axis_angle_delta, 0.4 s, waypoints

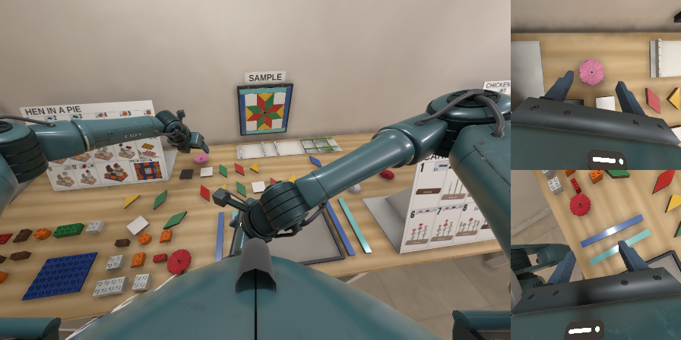R 272 59 120, 7 50 -87, 99 -13 1, 79. L 663 243 81, 49 -7 -87, -13 -99 0, 78. Base. Head 0 46. Camera 110 0 531, 70 0 -72, 0 -100 0

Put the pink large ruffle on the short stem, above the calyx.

right position: 0.0 0.0 0.0
left position: 0.2 1.2 -1.5; rotation: 0.01 -0.95 0.32 0.1
base: 0.0 0.0 0.0
